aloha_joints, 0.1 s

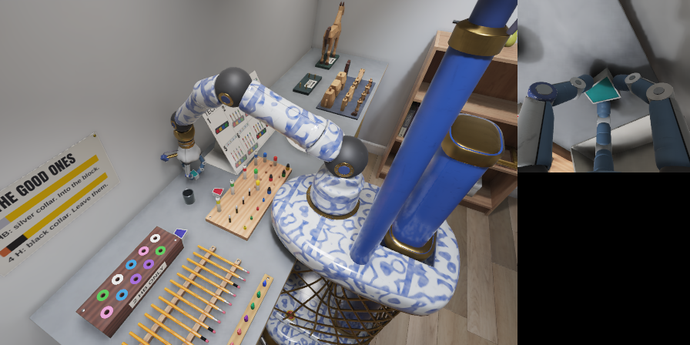R joints -12 59 -17 79 22 44 52, 611 10 24, 0 0 -100, 42 -91 0, 27, tips 0 -22 146, 18 10 147, -19 11 146. Torso joints 580. Base. Camera 10 593 822, 33 -63 -70, -88 -47 2
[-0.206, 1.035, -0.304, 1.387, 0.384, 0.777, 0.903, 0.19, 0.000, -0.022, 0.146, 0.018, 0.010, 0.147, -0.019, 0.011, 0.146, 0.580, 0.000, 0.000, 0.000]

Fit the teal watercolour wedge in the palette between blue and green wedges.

[-0.211, 1.001, -0.311, 1.404, 0.377, 0.794, 0.904, 0.09, 0.000, -0.016, 0.144, 0.010, 0.006, 0.143, -0.010, 0.006, 0.143, 0.580, 0.000, 0.000, 0.000]
